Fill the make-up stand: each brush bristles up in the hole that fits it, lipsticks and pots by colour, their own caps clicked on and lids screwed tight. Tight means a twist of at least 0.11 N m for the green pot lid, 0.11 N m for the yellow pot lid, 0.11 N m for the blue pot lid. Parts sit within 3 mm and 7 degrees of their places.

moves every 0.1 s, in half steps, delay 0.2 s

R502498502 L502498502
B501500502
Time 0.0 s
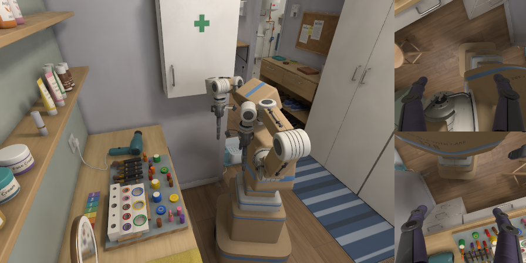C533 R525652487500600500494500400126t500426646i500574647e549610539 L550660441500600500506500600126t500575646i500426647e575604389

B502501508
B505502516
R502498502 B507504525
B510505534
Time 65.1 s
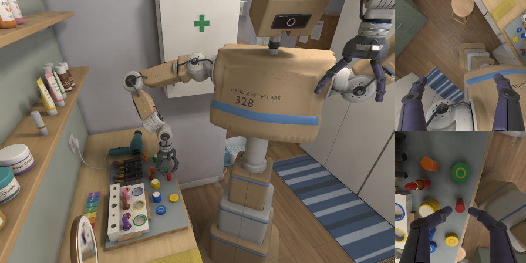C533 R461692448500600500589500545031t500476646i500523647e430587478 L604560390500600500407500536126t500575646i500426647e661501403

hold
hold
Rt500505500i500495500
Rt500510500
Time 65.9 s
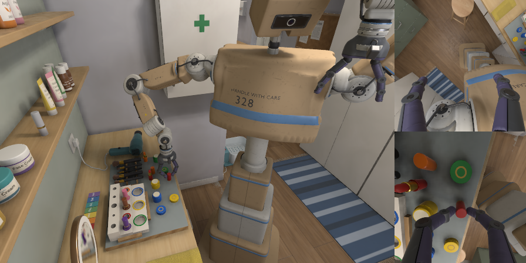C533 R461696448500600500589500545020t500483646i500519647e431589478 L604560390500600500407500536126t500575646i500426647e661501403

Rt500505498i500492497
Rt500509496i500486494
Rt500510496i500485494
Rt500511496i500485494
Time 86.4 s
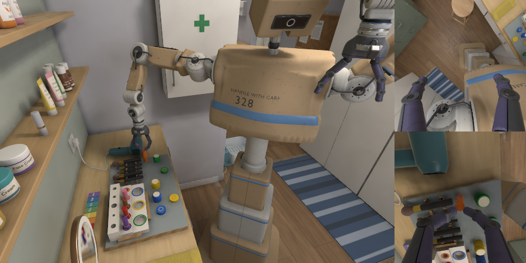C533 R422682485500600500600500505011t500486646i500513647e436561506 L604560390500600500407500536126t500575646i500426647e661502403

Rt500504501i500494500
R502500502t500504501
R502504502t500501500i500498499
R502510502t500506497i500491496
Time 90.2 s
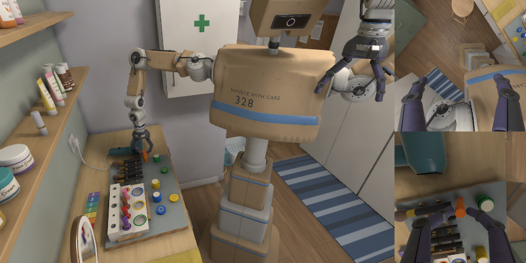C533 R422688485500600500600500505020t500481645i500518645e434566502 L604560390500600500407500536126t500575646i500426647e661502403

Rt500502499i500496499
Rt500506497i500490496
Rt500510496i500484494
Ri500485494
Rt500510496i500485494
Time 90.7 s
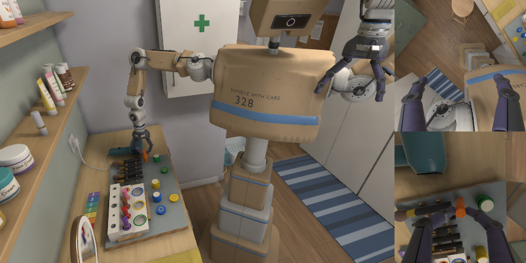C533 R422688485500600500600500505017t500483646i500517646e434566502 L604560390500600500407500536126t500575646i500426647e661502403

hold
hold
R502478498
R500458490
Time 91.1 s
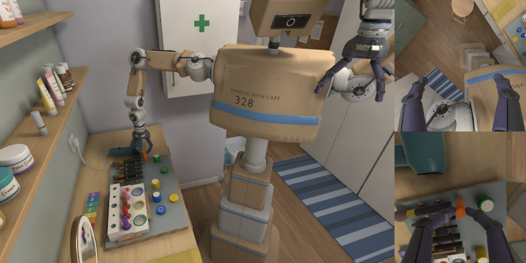C533 R422688485500600500600500505015t500484645i500516646e434566502 L604560390500600500407500536126t500575646i500426647e661502403

R497448468
R495452444
R491464420
R489476407
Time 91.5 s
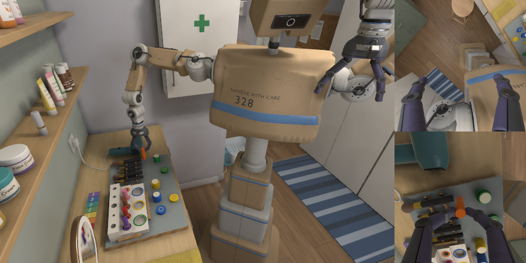C533 R422681481500600500600500505015t500484645i500516646e435562505 L604560390500600500407500536126t500575646i500426647e661502403

R485488399
R485494399
R487498397
R488498403
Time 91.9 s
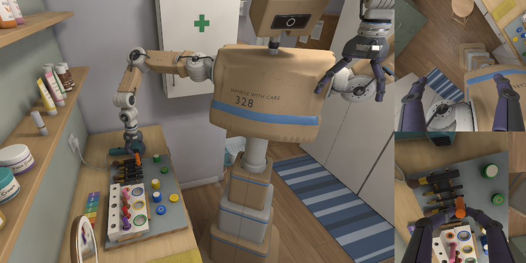C533 R419677462500600500600500505015t500484645i500516646e432566499 L604560390500600500407500536126t500575646i500426647e661502403

R488496401
R488496401
R488498405e494526416
R491502418e499518423
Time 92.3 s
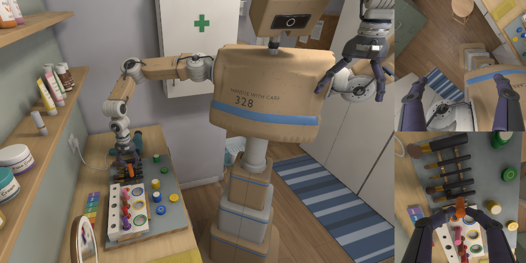C533 R416677441501600500600499505015t500484645i500516646e428574484 L604560390500600500407500536126t500575646i500426647e661502403

R492508440e502516439
R497516468e504514461
R500510488
R502502498
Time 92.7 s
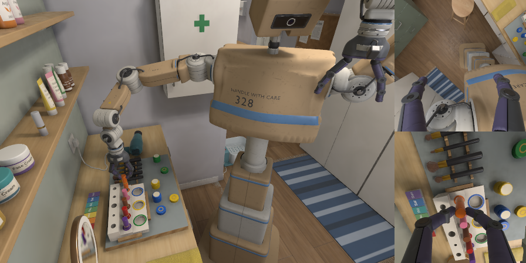C533 R413679426501600500600499505015t500484645i500516646e428578469 L604561390500600500407500536126t500575646i500426647e661501403

hold
hold
R504510501
R504524501t500507497i500489496
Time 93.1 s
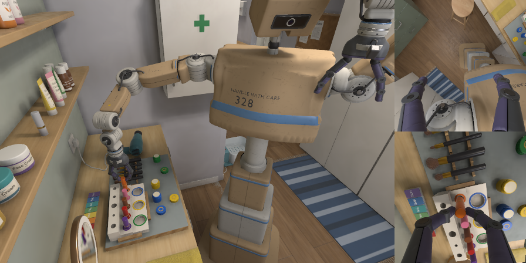C533 R413680425500600500600500505015t500484645i500516646e428579466 L604560390500600500407500536126t500575646i500426647e661502403

R502532502t500503499i500496499
R502528502t500499500i500501500
R502516502t500497500i500503500
Rt500495500i500505500
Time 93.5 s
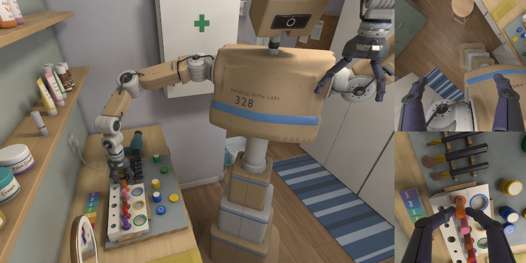C533 R413684424500600500600500505016t500484645i500516646e429582465 L604560390500600500407500536126t500575646i500426647e661502403

Rt500494500i500506500
hold
hold
hold
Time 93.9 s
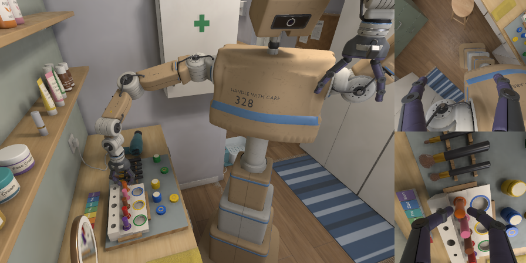C533 R413687425500600500600500505027t500478646i500522646e429583464 L604560390500600500407500536126t500575646i500426647e661502403

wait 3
R503476504t500489500i500511500
R507458507500498500500
R524456520500492500500
R541466538500486500500i500504500
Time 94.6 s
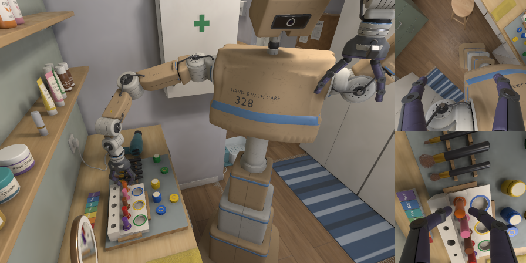C533 R413686425500600500600500505035t500474646i500525646e429582465 L604560390500600500407500536126t500575646i500426647e661502403

R556480558500476500500
R568490568500466500500
R577496576500462500500
R577500574500462498500
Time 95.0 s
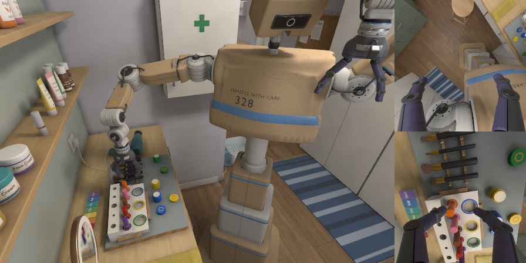C533 R420679432500600500599500515052t500465646i500534646e428577475 L604560390500600500407500536126t500575646i500426647e661502403

R575506575500460498500
R575512575500460498500
R575520573500462500500
R570532569500462500500
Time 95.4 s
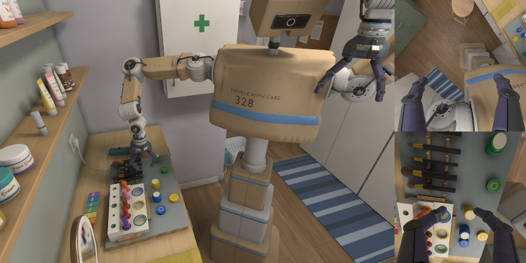C533 R435680447499600500591501542052t500465646i500534646e429573487 L604560390500600500407500536126t500575646i500426647e661502403

R558548557500466498500
R546558545500472498500
R527554526500484500500
R514542512500492500500
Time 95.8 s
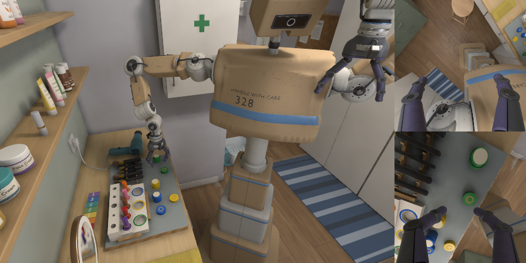C533 R449687461500600500576500564052t500465646i500534646e430574491 L604560390500600500407500536126t500575646i500426647e661501403

R507524505
hold
hold
hold
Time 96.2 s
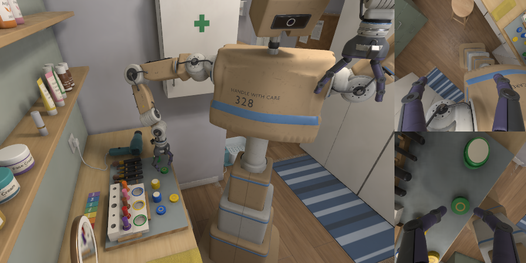C533 R453696464500600500571500571052t500465646i500534646e430580488 L604560390500600500407500536126t500575646i500426647e661501403

R502508500
R502518498
R504522499
R502518502
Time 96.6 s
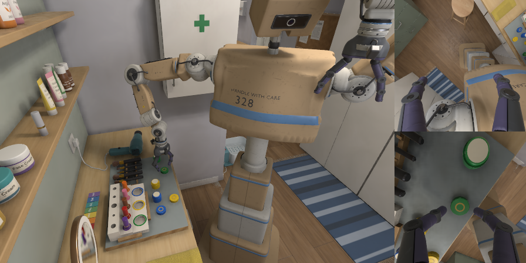C533 R453697465500600500571500570052t500465646i500534646e430580488 L604560390500600500407500536126t500575646i500426647e661501403

R502510502
hold
hold
Rt500505500i500494500
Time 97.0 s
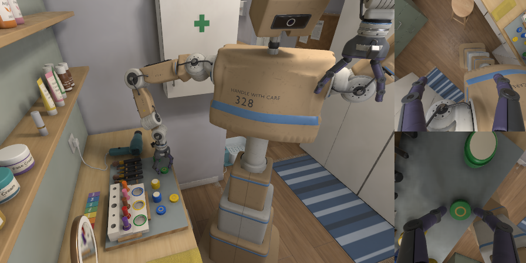C533 R453701464500600500571500570052t500465646i500534646e430583486 L604560390500600500407500536126t500575646i500426647e661502403

Rt500511500i500488500
Rt500511500i500488500
Rt500504500i500494499
Rt500513495i500478492
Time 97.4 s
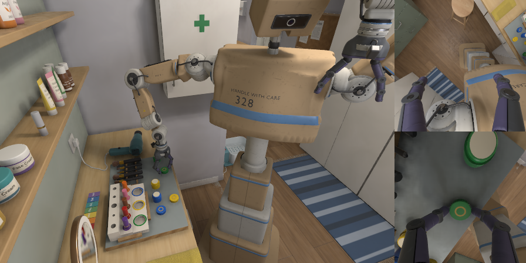C533 R453702464500600500571500570040t500472646i500528647e430584486 L604560390500600500407500536126t500575646i500426647e661502403

Rt500525490i500462482
Rt500531486i500457477
Rt500530487
Rt500531486i500456477
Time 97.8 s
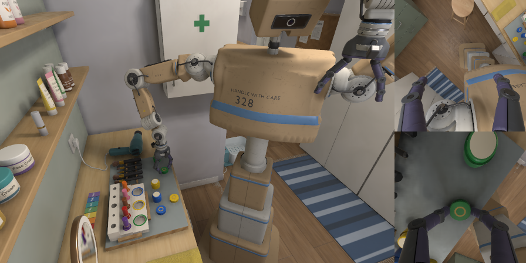C533 R453701464500600500571500570036t500473645i500526646e430583486 L604560390500600500407500536126t500575646i500426647e661501403

hold
hold
R500476502500484500500
R499454506500464500500
R492442515498434500500
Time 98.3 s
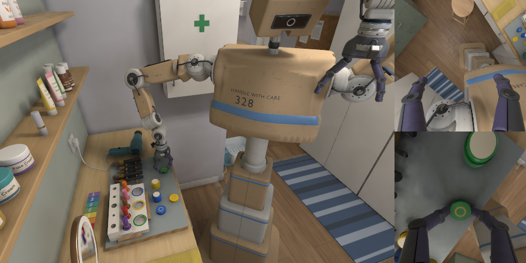C533 R453701464500600500570500571035t500474645i500526646e430584486 L604560390500600500407500536126t500575646i500426647e661501403

R486442527500410500500
R478448538500396500500
R473460547500392500500
R468472552500392500500e515454544
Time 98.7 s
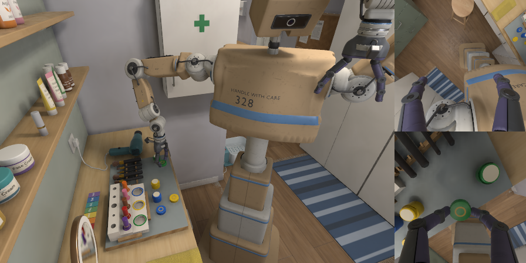C533 R450690468500600500527500596035t500474645i500526646e431575492 L604560390500600500407500536126t500575646i500426647e661501403

R467480556500392500500e514462538
R468488554500400500500e513472532
R470494552500410500500
R478508538500438500500
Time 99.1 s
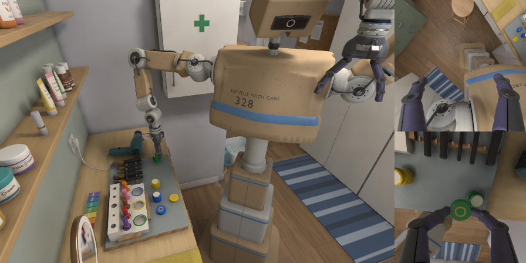C533 R444686477500600500461500592035t500474645i500526646e433565501 L604561390500600500407500536126t500575646i500426647e660502403

R484518527500466500500
R494514513500486500500
hold
R502496502
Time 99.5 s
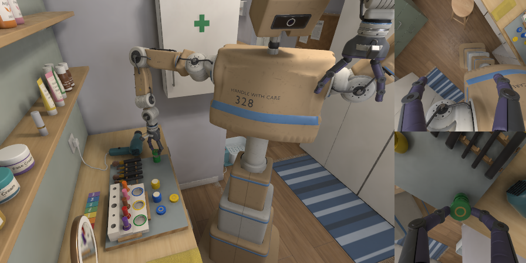C533 R439688486500600500423500564035t500474645i500526646e434564503 L604560390500600500407500536126t500575646i500426647e661502403

hold
R502498500
R502502500500504500500
R502506500500508500500
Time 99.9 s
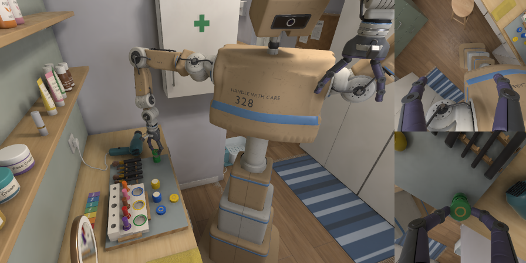C533 R439688486500600500423500563035t500474645i500526646e434564503 L604560390500600500407500536126t500575646i500426647e661502403

R502508500500510500500
R504512501500510500500
R504518501
R502522502
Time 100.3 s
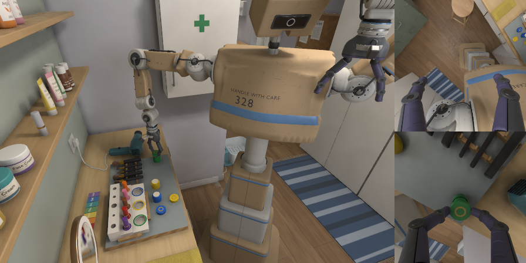C533 R439690486501600500426500567035t500474645i500526646e434565502 L604560390500600500407500536126t500575646i500426647e661502403

R502512500
R502502500
hold
hold
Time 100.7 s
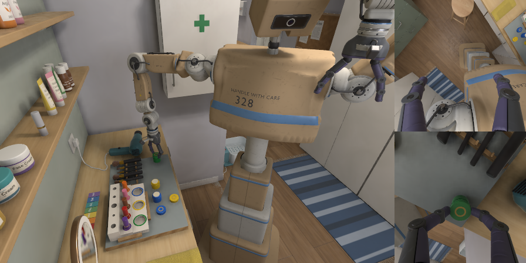C533 R439693486501600500427500569035t500474645i500526646e433569499 L604560390500600500407500536126t500575646i500426647e661502403

R502498502500502502500
R502500502500516502500
R502502502500534500500
R502506502500566500500
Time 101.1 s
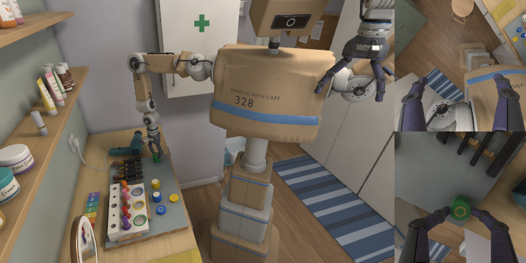C533 R439694486500600500428500569035t500474645i500526646e432569499 L604560390500600500407500536126t500575646i500426647e661502403

R502506502500592500500
R502504502500608500500
R502504502500610500500
R502504502500612500500
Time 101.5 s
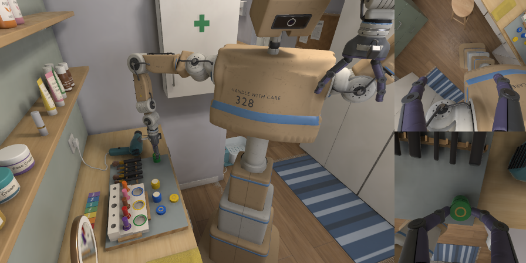C533 R439694486500600500462500593035t500474645i500526646e432569499 L604560390500600500407500536126t500575646i500426647e661502403

R502504502500610500500
R502504502500610500500
R502506502500612500500
R502504502500610500500
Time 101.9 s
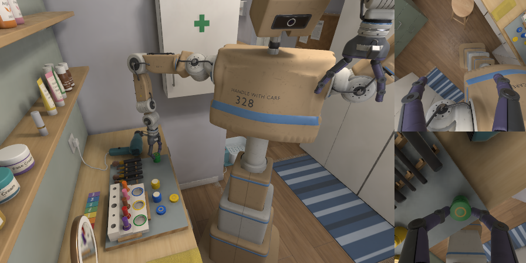C533 R439694486500600500537500593035t500474645i500526646e432569499 L604560390500600500407500536126t500575646i500426647e661502403

R502504502500610500500
R502504502500608500500
R504504501500612500500
R504504501500614500500
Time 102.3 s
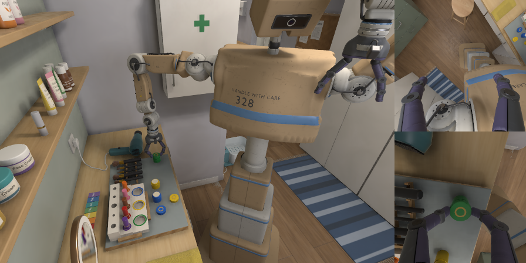C533 R439694486500600500595500531035t500474645i500526646e432569499 L604560390500600500407500536126t500575646i500426647e661502403

R504504501500612500500
R504504501500610500500
R504504501500608500500
R504504501500608500500
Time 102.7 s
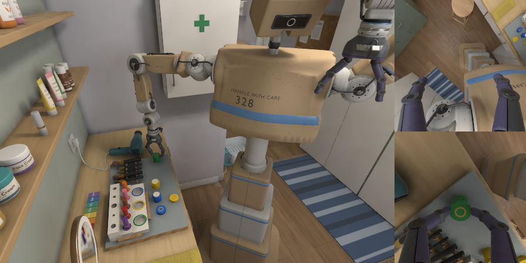C533 R439694486499600500588501453035t500474645i500526646e432569498 L604560390500600500407500536126t500575646i500426647e661502403

R504504501500610498500
R504504501500612498500
R504504499500610500500
R504504499500610500500
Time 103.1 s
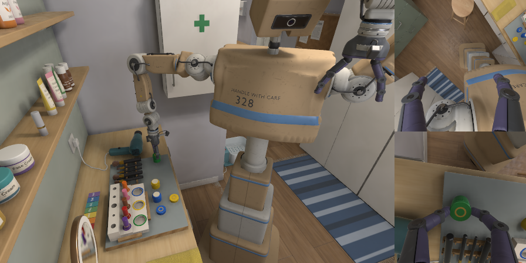C533 R439694486500600500531500405035t500474645i500526646e432569498 L604560390500600500407500536126t500575646i500426647e661502403

R504504499500608500500
R504506499500610500500
R502504500500610500500
R502504500500612500500
